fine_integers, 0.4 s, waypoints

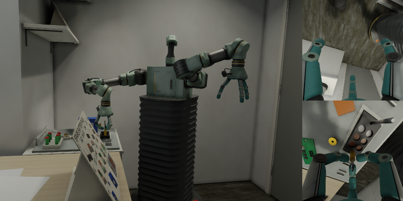R 393 -255 73, -1 -1 -100, -66 75 0, 20, tips 0 -18 132, 16 9 133, -15 9 132. L 330 501 333, 0 0 -100, 0 -100 0, 142, tips 0 82 147, 71 -41 147, -71 -41 147. Base. Camera 1593 737 470, -86 -48 -13, -49 87 3
39251,-25487,7296,11010,-29319,85,1965,0,-1779,13241,1573,882,13267,-1547,851,13226,33031,50081,33348,-31412,0,28,14210,0,8201,14657,7109,-4105,14653,-7110,-4104,14653,0,0,0

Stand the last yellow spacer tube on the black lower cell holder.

39280,-25409,13516,11030,-29378,-17,2009,0,-1796,13248,1594,905,13283,-1568,874,13243,33023,50097,33343,-31406,0,26,14210,0,8201,14657,7110,-4105,14653,-7110,-4104,14653,3,4,1
